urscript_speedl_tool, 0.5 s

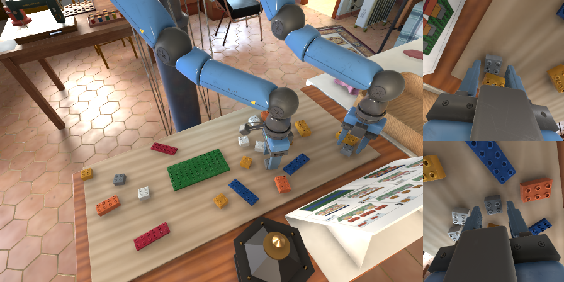R 144 584 424, 0 100 0, 10 0 -99, 48. L 403 585 466, 0 100 0, -77 0 64, 48. Base. Camera 1432, -6 75 66, 100 7 0

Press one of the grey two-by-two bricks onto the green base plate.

speedl(in_tool([0.000, 0.000, 0.037, 0.00, 0.00, 0.00]), a=5) # right
rq_move(124) # right
speedl(in_tool([0.001, 0.000, 0.034, 0.00, 0.00, 0.00]), a=5) # left
rq_move(125) # left
set_base([0.000, 0.000, 0.000])
